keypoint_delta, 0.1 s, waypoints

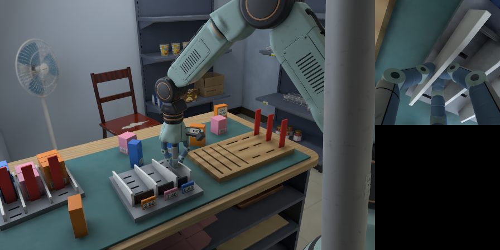R -50 462 758, 0 100 0, -84 0 -54, 0, tips 0 -11 146, 5 4 144, -5 4 146. Base. Camera 1378, -1 40 92, 100 3 0

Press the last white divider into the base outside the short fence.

R500502501529501516472501480t502529480i471481472m527477471 B500500500
